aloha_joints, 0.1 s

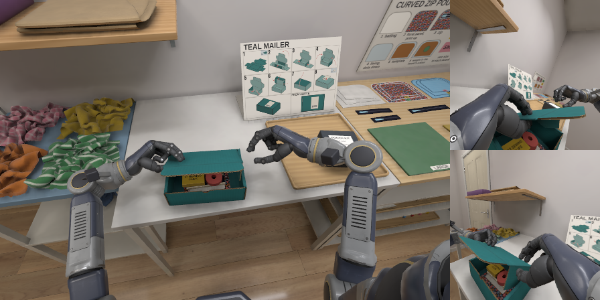R joints 48 18 -28 112 73 -83 -9, 454 -132 991, 9 72 -68, 86 29 42, 18, tips 15 29 125, 24 62 126, 7 64 126, -10 40 67, -21 39 60. L joints 27 18 -16 82 96 -80 -23, 484 77 957, -17 -94 -28, -84 29 -45, 5, tips 12 -31 124, 23 -48 123, 7 -56 127, -10 -43 56, -22 -42 51. Torso joints 553. Base. Head -7 49. Camera 110 -9 1411, 66 -8 -75, -12 -99 0
[0.477, 0.316, -0.272, 1.438, 1.670, -1.390, -0.394, 0.06, 0.012, -0.031, 0.124, 0.023, -0.048, 0.123, 0.007, -0.056, 0.127, -0.010, -0.043, 0.056, -0.022, -0.042, 0.051, 0.834, 0.308, -0.493, 1.948, 1.266, -1.444, -0.159, 0.19, 0.015, 0.029, 0.125, 0.024, 0.062, 0.126, 0.007, 0.064, 0.126, -0.010, 0.040, 0.067, -0.021, 0.039, 0.060, 0.553, 0.000, 0.000, 0.000, -0.120, 0.849]

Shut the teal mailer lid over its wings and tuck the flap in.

[0.476, 0.320, -0.280, 1.437, 1.646, -1.395, -0.372, 0.00, 0.026, -0.059, 0.112, 0.023, -0.048, 0.123, 0.005, -0.030, 0.111, -0.010, -0.043, 0.055, -0.022, -0.042, 0.051, 0.823, 0.461, -0.573, 2.025, 1.187, -1.530, 0.021, 0.08, 0.015, 0.035, 0.125, 0.024, 0.057, 0.126, 0.006, 0.058, 0.126, -0.010, 0.040, 0.067, -0.021, 0.039, 0.060, 0.553, 0.000, 0.000, 0.000, -0.117, 0.848]
